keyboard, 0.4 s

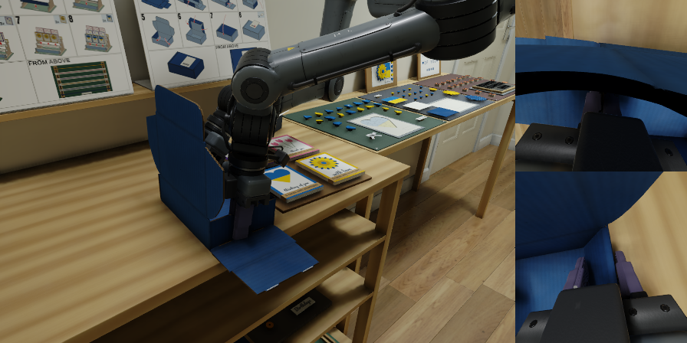R -150 380 719, -54 73 -42, -59 2 81, 41. L -25 406 576, -11 99 -7, -53 0 85, 7. Base. Camera 423, 1 44 90, 100 -3 0

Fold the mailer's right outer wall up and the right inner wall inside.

R> a2 f10 w3 x17 L> x7
